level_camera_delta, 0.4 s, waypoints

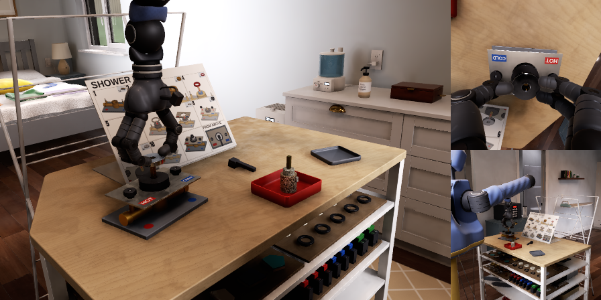R -169 295 787, -4 100 -4, -58 -6 -82, 41, tips 0 -33 158, 15 30 160, -15 30 161. Camera 420, -1 33 94, 100 4 0

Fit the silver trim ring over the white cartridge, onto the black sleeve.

R500509500500500500486t500512495i500490496m500489495
